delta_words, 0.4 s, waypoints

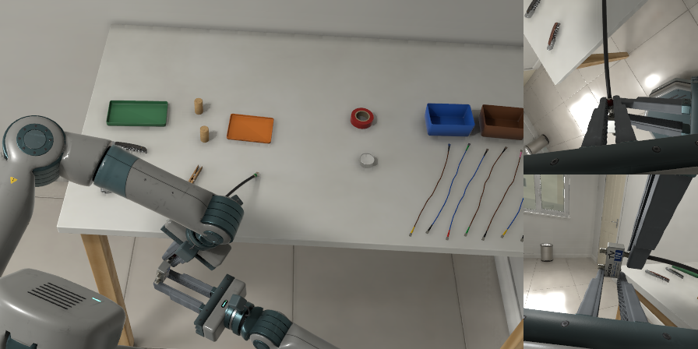R -158 1283 709, -87 8 49, 49 1 87, 24. L -141 1236 737, -41 89 22, 78 46 -43, 11. Camera 1383, 3 79 61, 100 -4 0

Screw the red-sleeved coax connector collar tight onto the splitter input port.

R right 1 tipaway 0 close 24 L down 1 near 1 tipnear 20 tipright 36 close 3
